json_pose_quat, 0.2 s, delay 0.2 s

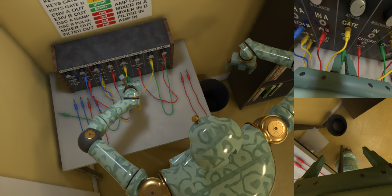R 414 -434 924, 0 -1 -100, -66 -75 1, 110. L 629 99 934, 73 -20 -65, -25 -97 2, 12. Base. Camera 20 225 2227, 34 -12 -93, -46 -89 -6
{"right": {"position": [0.414, -0.434, 0.924], "rotation": [0.003, 0.935, -0.354, 0.000], "gripper": 0.110}, "left": {"position": [0.629, 0.099, 0.934], "rotation": [0.061, 0.902, -0.108, 0.414], "gripper": 0.012}, "base": [0.000, 0.000, 0.000]}

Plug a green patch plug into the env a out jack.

{"left": {"position": [0.648, 0.097, 0.935], "rotation": [0.059, 0.903, -0.109, 0.411], "gripper": 0.000}}
